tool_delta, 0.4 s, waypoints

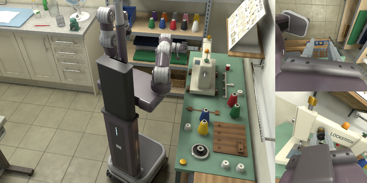R 399 1187 1775, 98 0 -21, -17 -58 -79, 25. L -129 1091 1763, 5 99 13, 36 -14 92, 44. Base. Camera 1418, -3 67 74, 100 4 0

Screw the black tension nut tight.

R500499500500500532476 L500501500500500500500 B500500500
